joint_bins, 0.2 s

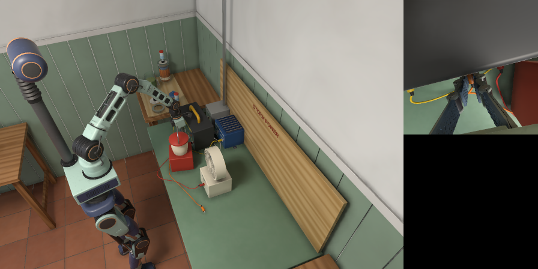R joints -22 53 -9 91 6 28 21, 596 144 868, 16 -3 -99, -15 -99 0, 12. Torso joints 436. Base. Camera 40 -1100 2149, 35 64 -69, 85 -53 -5

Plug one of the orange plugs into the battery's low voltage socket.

130 131 128 123 128 129 127 0 128 128 128 128
